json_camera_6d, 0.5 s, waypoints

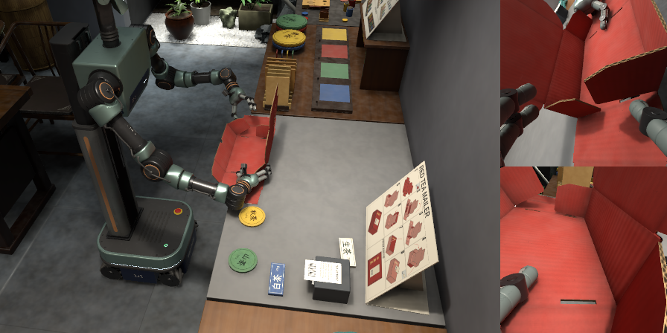R 26 8 1832, 34 -45 83, 92 -2 -39, 89, tips 0 -54 145, 12 52 146, -12 53 147. L -21 -233 2006, 37 83 -42, -59 56 59, 90, tips 0 54 145, 12 -53 147, -12 -53 147. Base. Camera 2054, -1 -75 -67
{"right": {"position": [0.026, 0.008, 1.832], "rotation": [-0.191, -0.892, -0.410, 0.922, -0.020, -0.386], "gripper": 0.089, "thumb": [0.000, -0.054, 0.145], "index": [0.012, 0.052, 0.146], "middle": [-0.012, 0.053, 0.147]}, "left": {"position": [-0.021, -0.233, 2.006], "rotation": [-0.721, -0.033, -0.692, -0.588, 0.558, 0.586], "gripper": 0.090, "thumb": [0.000, 0.054, 0.145], "index": [0.012, -0.053, 0.147], "middle": [-0.012, -0.053, 0.147]}, "base": [0.000, 0.000, 0.000]}

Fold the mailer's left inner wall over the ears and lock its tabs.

{"right": {"position": [0.023, 0.022, 1.845], "rotation": [-0.230, -0.904, -0.360, 0.906, -0.064, -0.418], "gripper": 0.095, "thumb": [0.000, -0.061, 0.144], "index": [0.012, 0.048, 0.147], "middle": [-0.012, 0.053, 0.147]}, "left": {"position": [-0.123, -0.236, 2.121], "rotation": [-0.115, -0.411, -0.904, -0.934, 0.354, -0.042], "gripper": 0.090, "thumb": [0.000, 0.054, 0.146], "index": [0.012, -0.053, 0.147], "middle": [-0.012, -0.053, 0.147]}, "base": [0.000, 0.000, 0.000]}
